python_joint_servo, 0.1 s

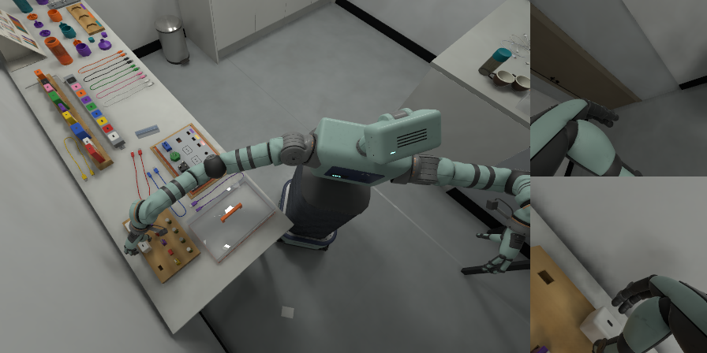R joints 30 72 15 55 76 -79 28, 503 -723 68, -1 0 -100, 82 -57 0, 45, tips 13 10 105, 20 68 105, 5 68 106. L joints -12 93 73 128 140 -118 79, 351 370 306, 0 0 -100, -100 0 0, 81, tips 13 10 103, 18 -89 104, 3 -90 105. Torso joints 165. Base. Camera 591 -296 1019, -44 -3 -90, -18 98 6
right.servo_j([0.526, 1.250, 0.257, 0.964, 1.328, -1.379, 0.481])
right.gripper.move(0.045)
right.move_thumb(0.013, 0.010, 0.105)
right.move_index(0.020, 0.068, 0.105)
right.move_middle(0.005, 0.068, 0.106)
left.servo_j([-0.216, 1.621, 1.270, 2.227, 2.436, -2.052, 1.374])
left.gripper.move(0.081)
left.move_thumb(0.013, 0.010, 0.103)
left.move_index(0.018, -0.089, 0.104)
left.move_middle(0.003, -0.090, 0.105)
torso.move(0.165)
base.move(0.000, 0.000, 0.000)

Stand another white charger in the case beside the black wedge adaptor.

right.servo_j([0.519, 1.232, 0.253, 0.953, 1.313, -1.348, 0.461])
right.gripper.move(0.037)
right.move_thumb(0.013, 0.014, 0.105)
right.move_index(0.020, 0.063, 0.105)
right.move_middle(0.005, 0.062, 0.106)
